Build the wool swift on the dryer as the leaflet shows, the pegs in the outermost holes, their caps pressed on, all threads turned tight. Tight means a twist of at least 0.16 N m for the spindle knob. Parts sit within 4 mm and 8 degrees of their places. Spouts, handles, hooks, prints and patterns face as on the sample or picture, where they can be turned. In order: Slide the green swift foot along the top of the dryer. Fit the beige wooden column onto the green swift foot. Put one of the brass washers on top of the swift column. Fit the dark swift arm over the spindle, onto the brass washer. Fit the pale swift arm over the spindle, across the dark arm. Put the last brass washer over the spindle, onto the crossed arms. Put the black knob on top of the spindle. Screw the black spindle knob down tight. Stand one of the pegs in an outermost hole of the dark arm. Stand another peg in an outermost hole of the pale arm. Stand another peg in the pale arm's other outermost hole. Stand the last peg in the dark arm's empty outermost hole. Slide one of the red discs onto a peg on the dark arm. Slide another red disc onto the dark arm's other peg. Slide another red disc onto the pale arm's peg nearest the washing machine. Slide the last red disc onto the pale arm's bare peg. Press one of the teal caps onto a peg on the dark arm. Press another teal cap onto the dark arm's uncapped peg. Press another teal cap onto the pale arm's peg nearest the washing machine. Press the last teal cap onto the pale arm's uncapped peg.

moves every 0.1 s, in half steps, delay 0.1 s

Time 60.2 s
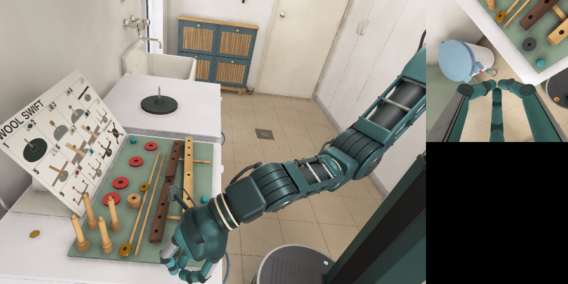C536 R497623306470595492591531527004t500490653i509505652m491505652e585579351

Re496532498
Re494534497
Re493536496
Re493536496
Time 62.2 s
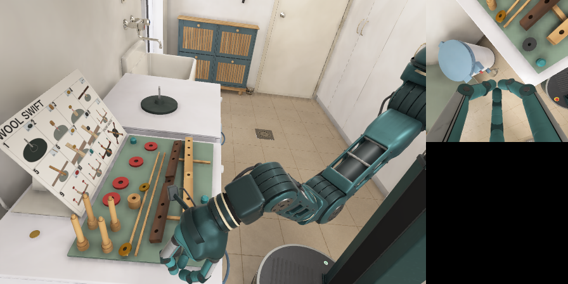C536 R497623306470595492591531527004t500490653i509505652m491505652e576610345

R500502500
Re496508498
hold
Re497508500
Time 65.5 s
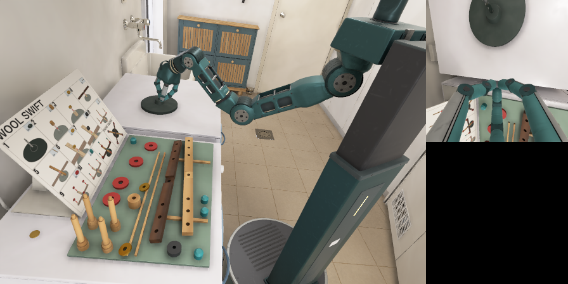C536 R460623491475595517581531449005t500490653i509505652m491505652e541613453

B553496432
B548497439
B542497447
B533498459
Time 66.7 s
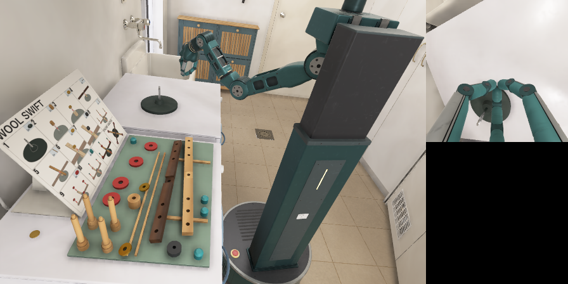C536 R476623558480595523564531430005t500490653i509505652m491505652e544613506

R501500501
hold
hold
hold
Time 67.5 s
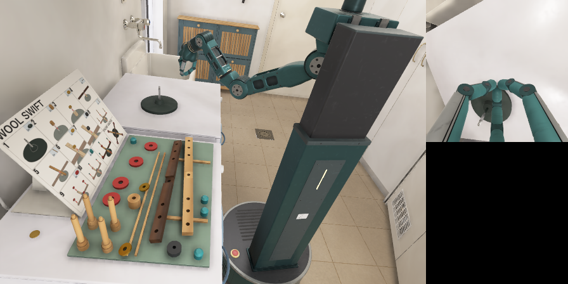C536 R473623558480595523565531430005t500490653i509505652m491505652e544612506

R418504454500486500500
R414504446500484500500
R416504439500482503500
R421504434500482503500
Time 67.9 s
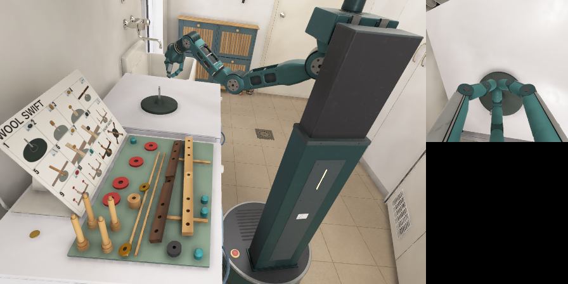C536 R457624548478595520572530437005t500490653i509505652m491505652e537605502

R427506434500484503500
R442504444500488500500
R459504456500490500500
R480502475
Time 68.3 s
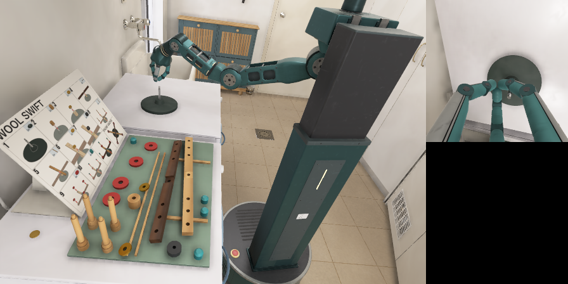C536 R443625536476595518578530445005t500490653i509505652m491505652e530597496

hold
hold
hold
R500500500
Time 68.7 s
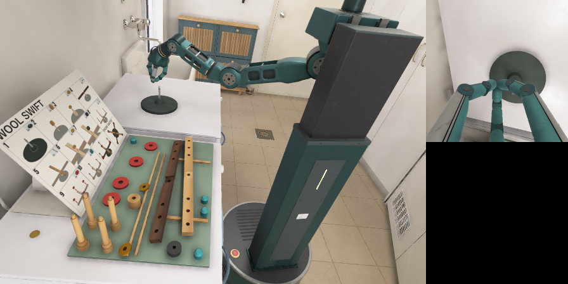C536 R441625534475595518579531446005t500490653i509505652m491505652e529596494

R500504500
R499532499499498501500
R500566497
R501594499
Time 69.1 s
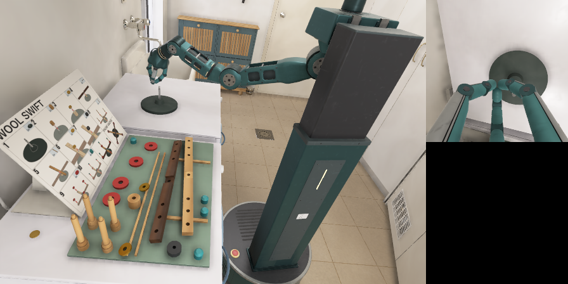C536 R441630533474595517579531447005t500490653i509505652m491505652e530597494

R501600499
R501582499
R503556497
R506526497
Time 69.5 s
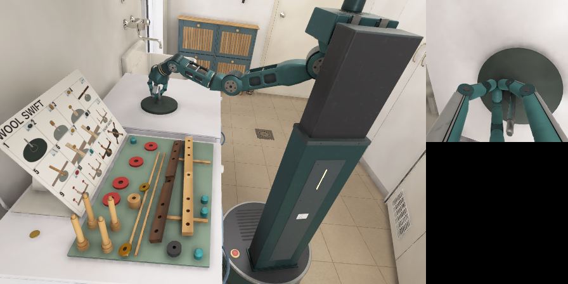C536 R441647533474595517579531447005t500490653i509505652m491505652e532603494

R510510493
R516500491
R520502486
R528504480
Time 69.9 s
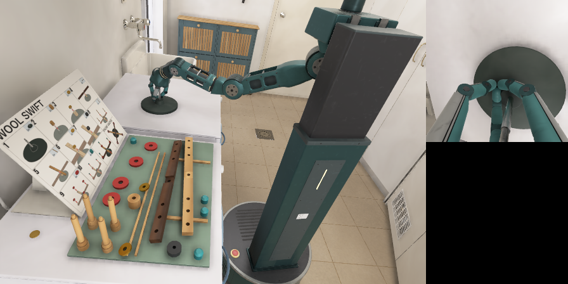C536 R442649533473595517579532447004t500490653i509505652m491505652e534607493

R538504476
R546504470
R552506465
R554506464
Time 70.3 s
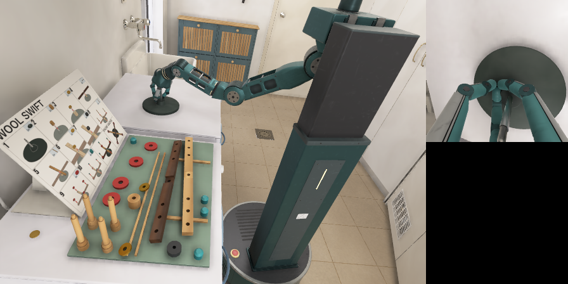C536 R445649531472594518578533447004t500490653i509505652m491505652e538613491

R554506464
R552506465497498494500
R552506465
R554506464
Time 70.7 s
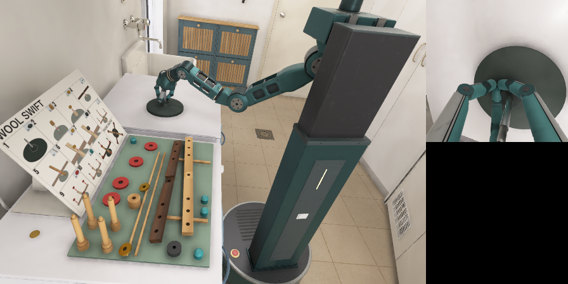C536 R451649527472594518578534447004t500490653i509505653m491505653e542620489

R555506462
R555506462
R555506462
R554504464m499501500
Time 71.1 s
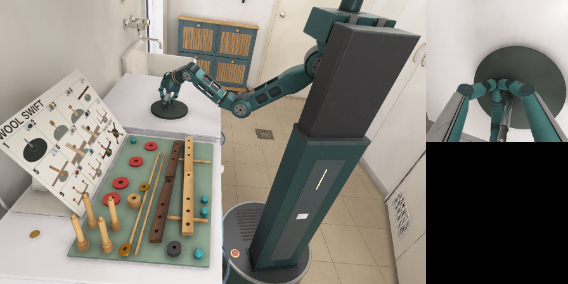C536 R457649523472594518578533448004t500490653i509505653m491505653e546625486

R554506464
R556506461
R558504459
R559506458
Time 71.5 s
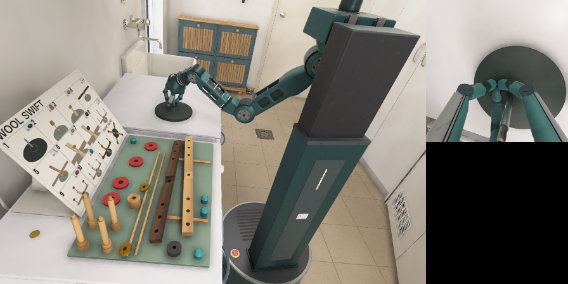C536 R463649519472594518578534448004t500490653i509505652m491505652e551629484

R559506458
R559506458i501501500
R561506457
R558506459
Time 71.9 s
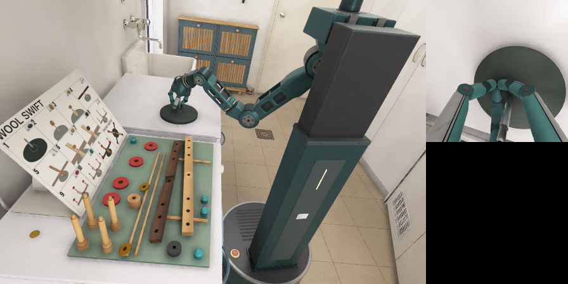C536 R470649514472594518578534448004t500490653i509505652m491505652e556634481

R554504464m498501500
R535504476
R514500489m498501501
R499498499
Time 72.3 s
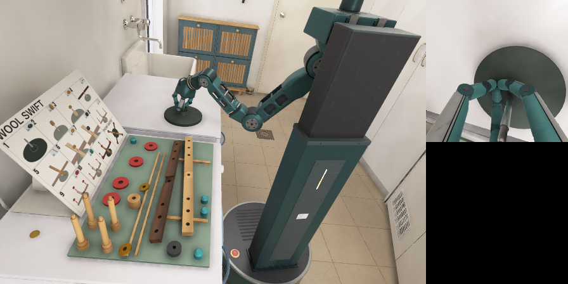C536 R475649511473595518579533448004t500490653i509505652m491505652e559637479

R491494505m498501501
R489494505
R493498504m501500500
Ri499500500
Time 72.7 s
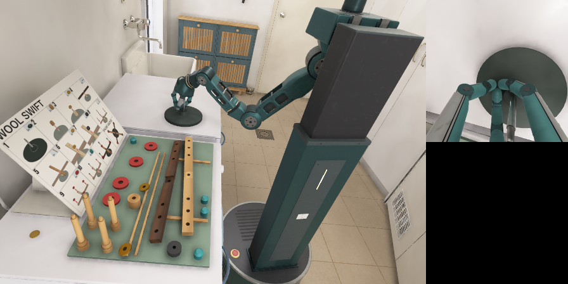C536 R473648512474595517579531447006t500490653i510506653m490506653e557635480

hold
hold
hold
R500476500
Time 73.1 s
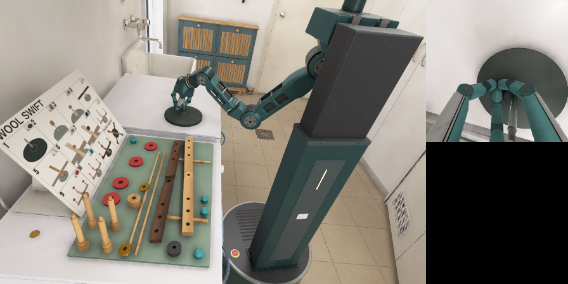C536 R473648512474595517579531447005t500489653i509505653m491505653e556635481

R500448500t500497500i502501500m498501500
R499420501t500492500i507504500m493504500
R499408501t500487500i512507500m488507500
R498400507499502496500t500484500i515509500m485509500
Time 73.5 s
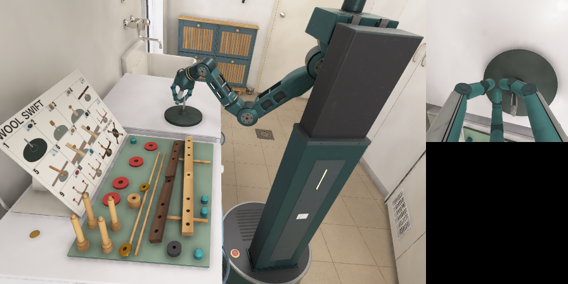C536 R473637512474595517579531447014t500484653i513507652m487507653e552631482

R501406513496502493500t500487500i512507500m488507500
R504424519495502491500
R504446519495502491500
R504470513496502493500
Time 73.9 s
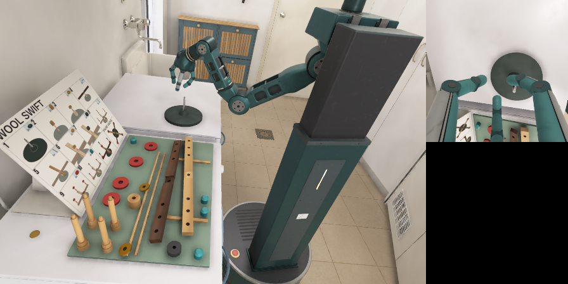C536 R474620515479597514580526446044t500469653i526515652m474515653e542620485

hold
hold
hold
hold
hold
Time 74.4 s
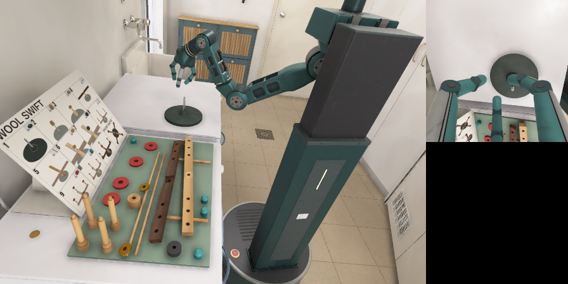C536 R474617516481597513580523445045t500469653i527515652m473515653e539617487

B494500495
B483500487
B469501477
B457501468
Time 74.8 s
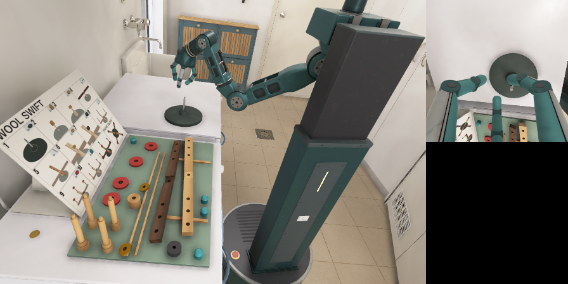C536 R476618515481597513579523443045t500469653i527515652m473515653e540617485

R502496493 B447502461
R503498497 B439502456
B435503452
B432503451
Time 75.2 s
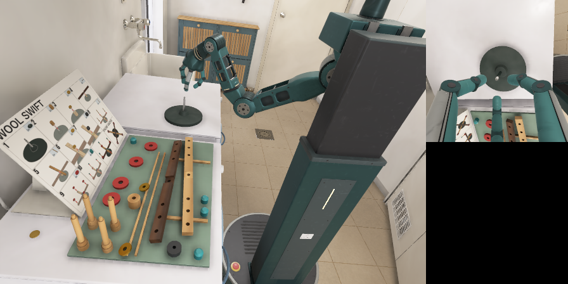C536 R486617507483597516572523435045t500469653i527515652m473515653e546617472

B432503450
B435503454
B441503457
B449502464
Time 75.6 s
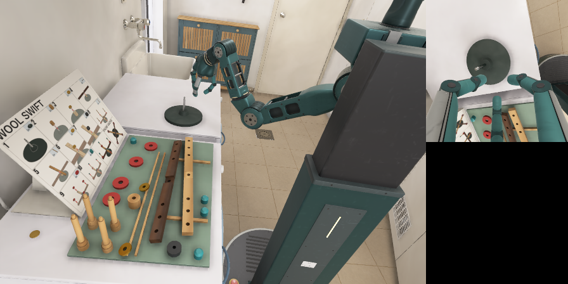C536 R498617495485597518562524425045t500469653i527515652m473515653e552617453

B458502471
R498502504 B469501479
B483501488
R497502503 B494501499
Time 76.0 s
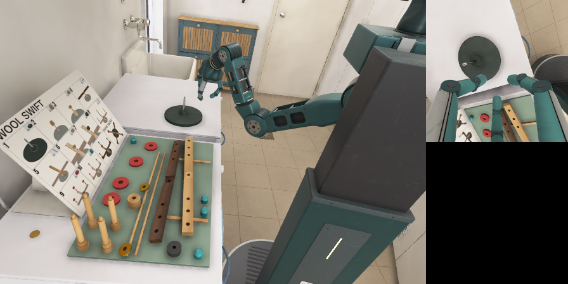C536 R503617488487597519556524421045t500469653i527515652m473515653e555617440

R500502506 B500501509
B501501519
B501501529
R497498494 B500501539
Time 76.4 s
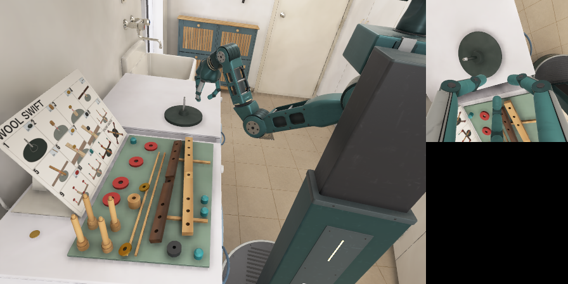C536 R500617485486597519559523422045t500469653i527515652m473515653e553617438

R497498494 B499501549
B499501558
R499500499 B500501565
B500501571
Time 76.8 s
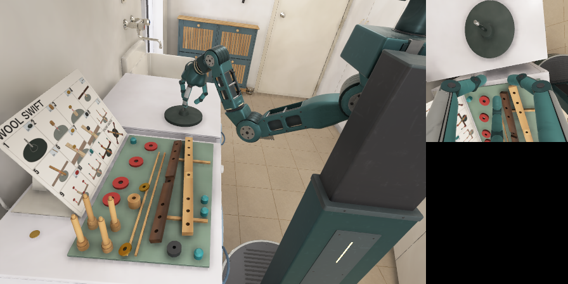C536 R486617468483597517569523432045t500469653i527515652m473515653e546617430

B500501576
B500501580
B500501584
B500501586
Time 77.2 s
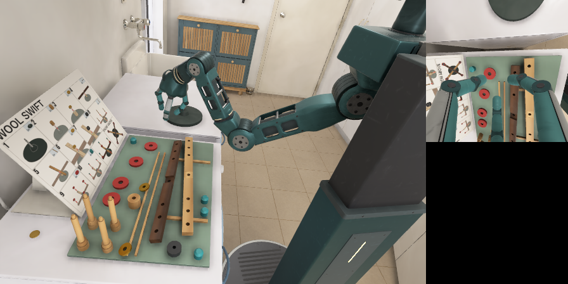C536 R469617439480597513582523448045t500469653i527515652m473515653e537617416

R500500500 B499501586
B499501584
B499501582
B500501579
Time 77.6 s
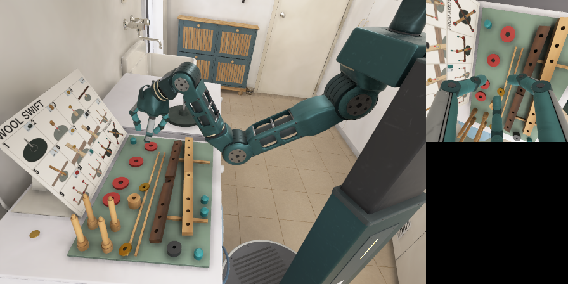C536 R459617405478597507592523470045t500469653i527515652m473515653e530617398

B500501574
B499501567
B499501559
B499501552
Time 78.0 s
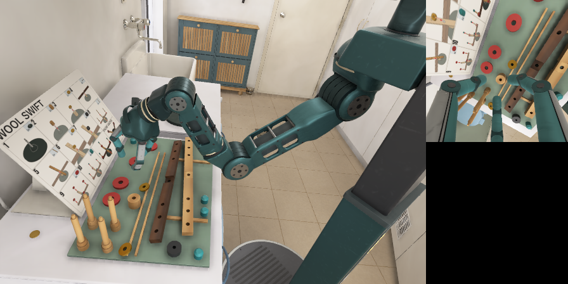C536 R457617374477597503597523489045t500469653i527515652m473515653e528617382

B500501543
R500500503 B499501533
B499501523
B499501513
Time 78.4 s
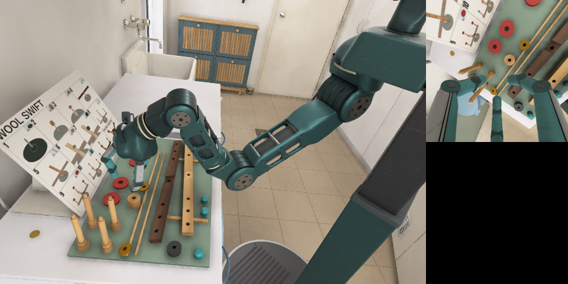C536 R459617357477597500597523501045t500469653i527515652m473515653e528617372

R500500503
R500500503
hold
hold
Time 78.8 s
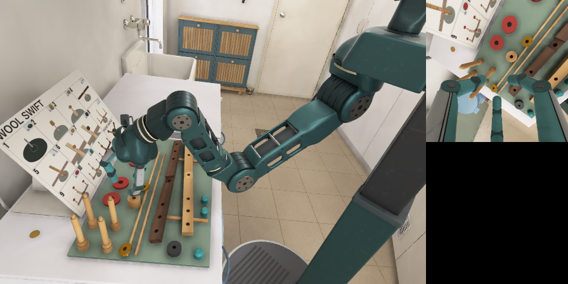C536 R459617355477597500597523502045t500469653i527515652m473515653e529617370

hold
R495524515500502492500 B500500500
R489550532501504483500
R486574549501508477500
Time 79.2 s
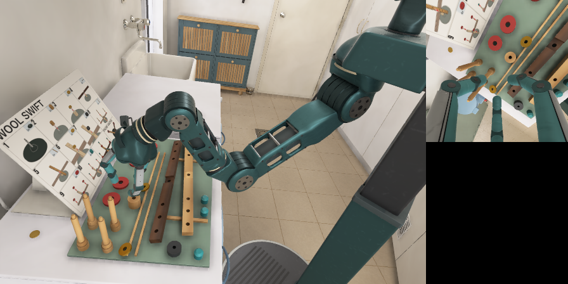C536 R459620357480598500598520501045t500469653i527515652m473515653e529617371

R487580553499508473500
R493574548499508476500
R499554537498506483500
R502530520499504490500
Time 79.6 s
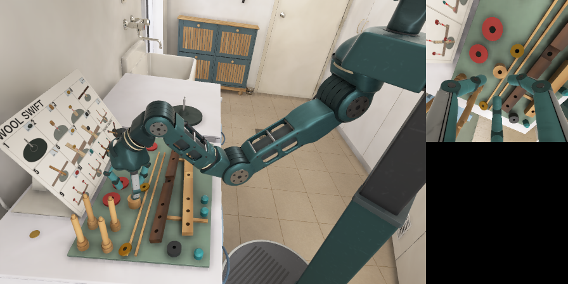C536 R457635366497600500600503496045t500469653i527515652m473515653e527618378

hold
hold
hold
R500500500
R499516501
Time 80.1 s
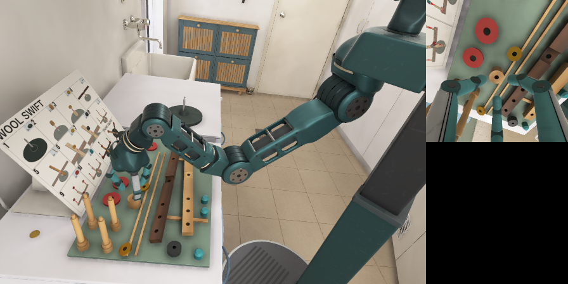C536 R457638368500600500600500495045t500469653i527515652m473515653e527618379

R499544501
R499562501t500505500i496498500m505497500
R500556500
R500538500t500505500i496498500
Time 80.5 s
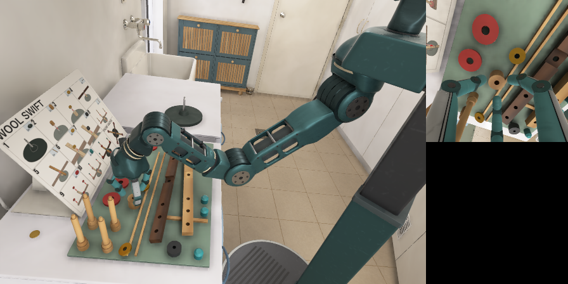C536 R457645368500600500600500495043t500470653i526515652m474515653e530621380

Rt500505500i496498500m505497500
Rt500505500i496498500m505497500
Rt500505500i496498500m505497500
Rt500506497i492496497m508495496
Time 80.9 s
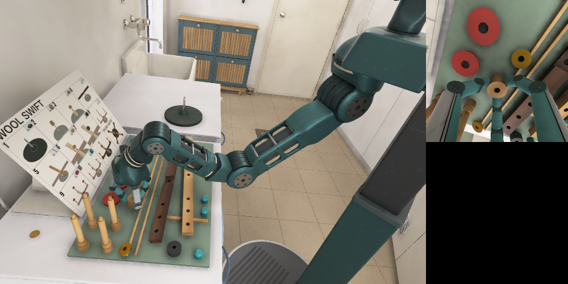C536 R457650368500600500600500495032t500476653i522513653m479512653e531623380

Rt500519490i476486486m524486485
Rt500530482i464479473m536479472
Rt500533479i461478468m539478467
Ri462478470m538478469
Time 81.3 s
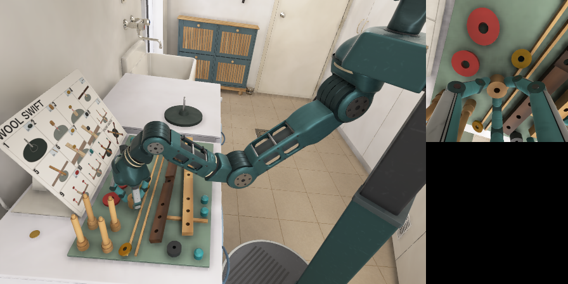C536 R457650368500600500600500495027t500478652i520511652m481511652e531623380

R501490501
R500472503
R504454521501506501500
R512444554501514501500
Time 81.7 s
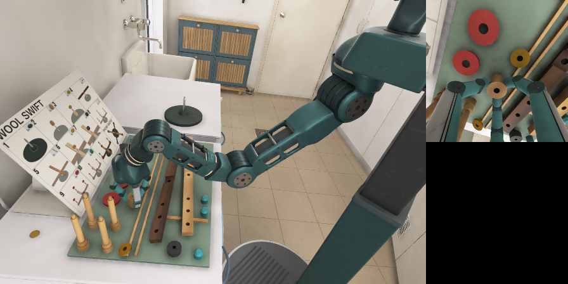C536 R457648368500600500600500495027t500478652i519511651m482511651e531623380

R523440583500522500500
R531442594500524500500
R536446597500526497500
R541452596500528497500
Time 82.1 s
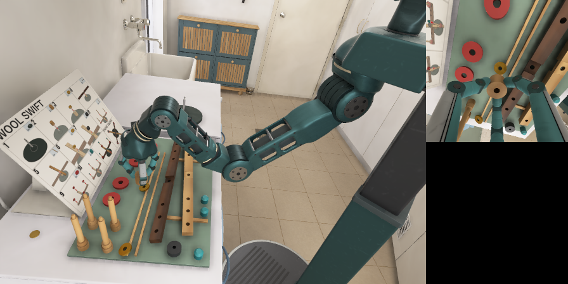C536 R461636383499600500598501482027t500478652i519511651m482511651e529621386

R541458596499530499500
R538468602499532499500
R533478609500534497500
R529486613501536499500
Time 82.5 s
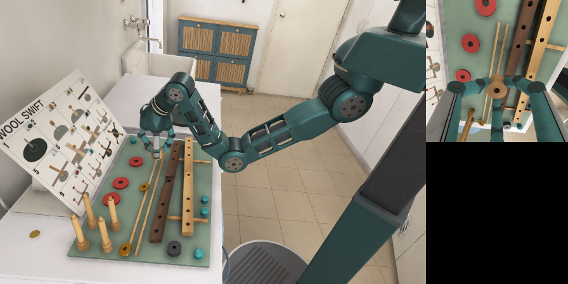C536 R469627403500600499592500462027t500478652i519511651m482511651e528621396

R528494611500536500500
R526496610500536500500
R529498610501536499500
R535498610501536499500
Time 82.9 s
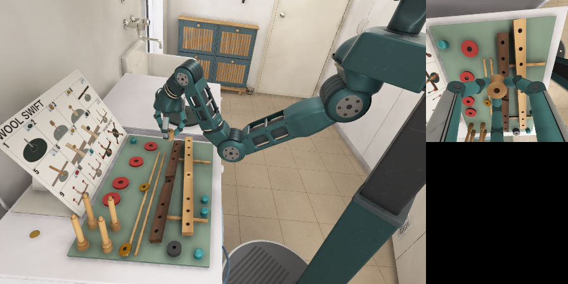C536 R475626425500600499580499440027t500478652i519511651m482511651e529620407

R538500610500536500500
R536498609500536500500
R526498610501534499500
R511496611501532499500
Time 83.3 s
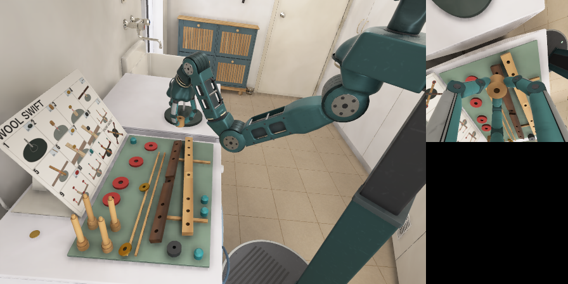C536 R483625448500600499561499421027t500478652i519511651m482511651e531619419

R494494613503528500500
R481492614503524500500
R477492612503522500500
R477494612503522500500
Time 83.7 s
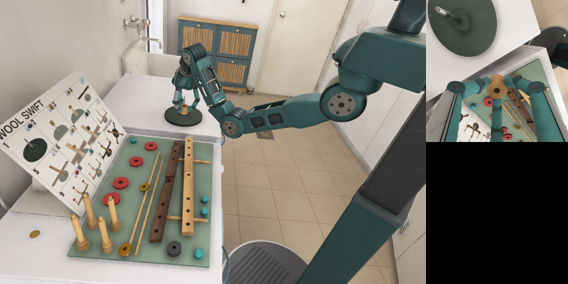C536 R483624471500600499544499410027t500478652i519511651m482511651e531612431

R485496613501520501500i463478471m537477470
R494496613501520501500
R501496603503518503500i463478471m537477470
R506498585503516503500i463478471m537477470
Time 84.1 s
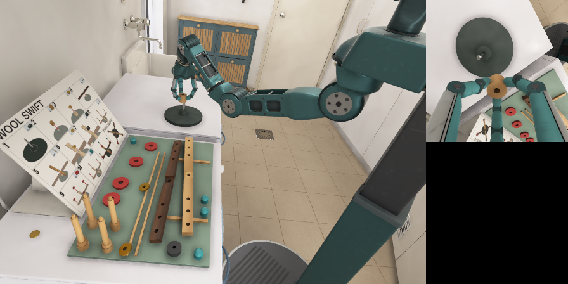C536 R480623494501600499530499405027t500478652i519511651m482511652e530598443

R507500554501510501500i464477471m537477470
R502498523501504501500i464477471m537477470
Ri464477471m537477470
R499500499i464477471m537477470
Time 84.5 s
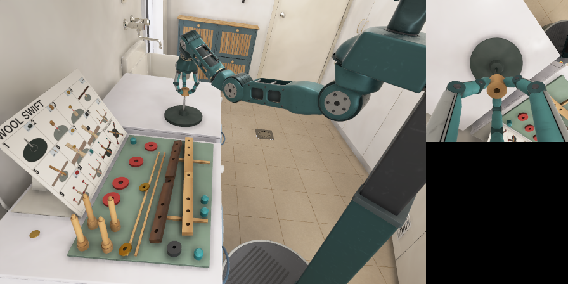C536 R481623507500600499522499403027t500478652i519511651m482511652e531589449

Ri464477471m537477470
R500504500i464477471m537477470
R499508499501500501500i464477471m537477470
R499516499i464477471m537477470
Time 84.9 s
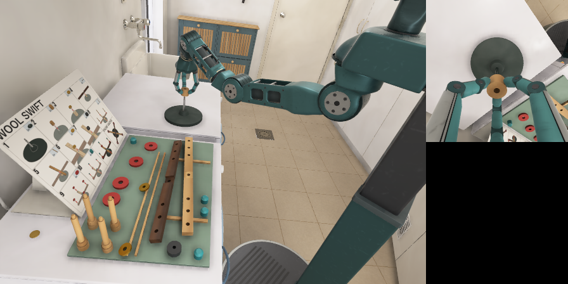C536 R481623507500600500522500403027t500478652i519511651m482511652e531590449

R499520499i464477471m537477470
R500522500i464477471m537477470
R501520499i464477471m537477470
R501516501i464477471m537477470
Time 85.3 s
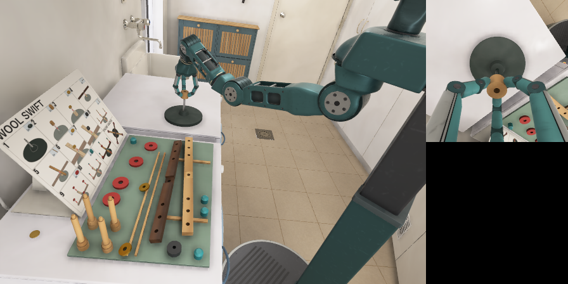C536 R481627507499600501522501403027t500478652i519511651m482511652e532592448

R500510503i464477471m537477470
Ri464477471m537477470
R499502496i464477471m537477470
Ri464477471m537477470
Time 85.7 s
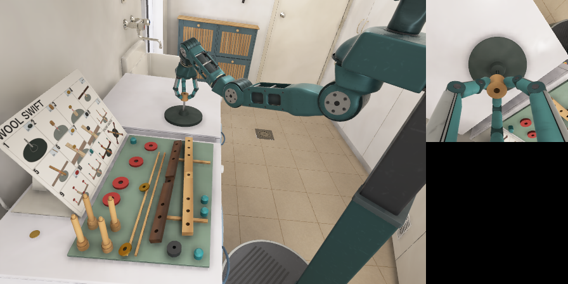C536 R481630507499600501522501403027t500478652i519511651m482511652e532593448

R504502499i464477471m536477470
R501500501i464477471m536477470
R499500501i464477471m536477470
Ri464477471m536477470
